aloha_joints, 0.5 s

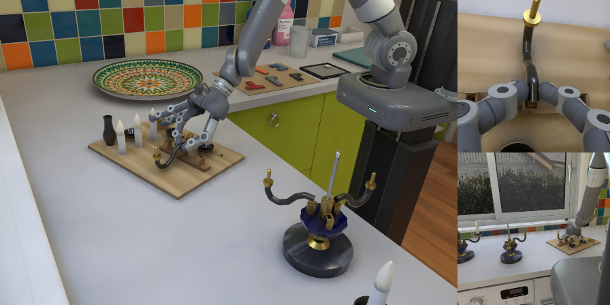R joints 20 34 4 122 124 26 -85, 674 -83 69, 67 14 -73, 36 -92 16, 7, tips 0 -17 176, 30 117 164, 0 14 178, -30 120 161. Torso joints 835. Camera 1015 836 609, -40 -76 -50, -90 44 5
[0.343, 0.585, 0.075, 2.131, 2.166, 0.447, -1.482, 0.05, 0.000, -0.017, 0.176, 0.030, 0.117, 0.164, 0.000, 0.014, 0.178, -0.030, 0.120, 0.161, 0.835]

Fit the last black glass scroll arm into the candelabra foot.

[0.386, 0.558, 0.121, 2.135, 2.147, 0.412, -1.455, 0.00, 0.000, 0.008, 0.164, 0.030, 0.105, 0.172, 0.000, -0.019, 0.160, -0.030, 0.105, 0.171, 0.835]
